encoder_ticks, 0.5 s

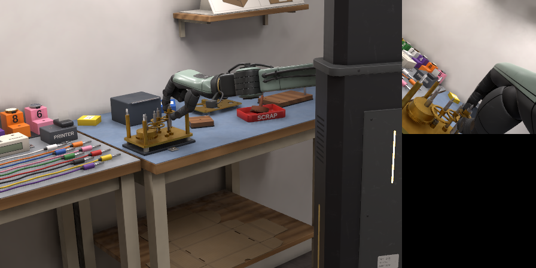R joints -64 -20 101 -78 -20 80, 344 386 97, 48 44 -76, 54 53 65, 4, tips 20 38 148, 22 69 150, 8 55 76, -14 51 67. Torso joints 809. Base. Camera -1268 537 510, 95 -14 -29, -15 -99 -4
1323,1822,3203,1165,1818,2959,4,20,38,148,22,69,150,8,55,76,-14,51,67,809,0,0,2048

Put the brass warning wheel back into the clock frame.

1325,1822,3186,1125,1823,3001,0,22,53,144,24,56,145,8,54,76,-14,51,68,809,0,0,2048
